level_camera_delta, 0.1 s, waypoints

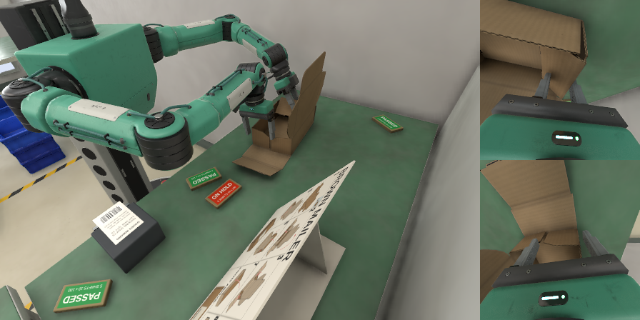R 36 493 702, 12 99 -7, -81 14 56, 91. L 195 487 878, 41 86 -31, 52 6 85, 37. Base. Camera 1339, -5 66 75, 100 7 0

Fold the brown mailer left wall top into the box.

R503505499501500501505 L509522500506497499490 B500500500
